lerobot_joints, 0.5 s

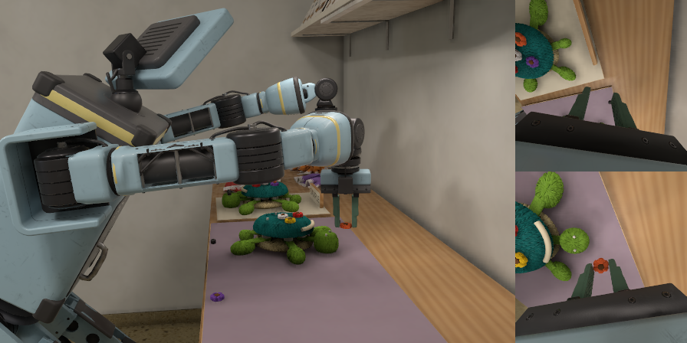R joints 127 8 -93 59 -86 91 -25, 632 -55 104, 1 -1 -100, 97 -25 1, 28. L joints 135 29 -92 41 94 -101 -105, 677 353 191, 0 -1 -100, 89 -46 0, 39. Torso joints 326. Base. Camera 353 -1102 440, 7 98 -19, 100 -8 -3
{"right_j1.pos": 127.3, "right_j2.pos": 8.3, "right_j3.pos": -92.7, "right_j4.pos": 58.8, "right_j5.pos": -85.8, "right_j6.pos": 90.7, "right_j7.pos": -25.3, "right_grip.pos": 25, "left_j1.pos": 134.5, "left_j2.pos": 29.3, "left_j3.pos": -91.7, "left_j4.pos": 41.0, "left_j5.pos": 94.3, "left_j6.pos": -100.5, "left_j7.pos": -105.2, "left_grip.pos": 35, "t1.pos": 325.6, "forward.pos": 0.0, "left.pos": 0.0, "turn_left.pos": 0.0}

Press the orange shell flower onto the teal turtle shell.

{"right_j1.pos": 132.7, "right_j2.pos": 9.7, "right_j3.pos": -91.5, "right_j4.pos": 82.2, "right_j5.pos": -80.7, "right_j6.pos": 91.8, "right_j7.pos": 14.8, "right_grip.pos": 1, "left_j1.pos": 134.9, "left_j2.pos": 29.2, "left_j3.pos": -91.6, "left_j4.pos": 40.9, "left_j5.pos": 94.3, "left_j6.pos": -100.8, "left_j7.pos": -105.3, "left_grip.pos": 35, "t1.pos": 322.7, "forward.pos": 0.0, "left.pos": 0.0, "turn_left.pos": 0.0}
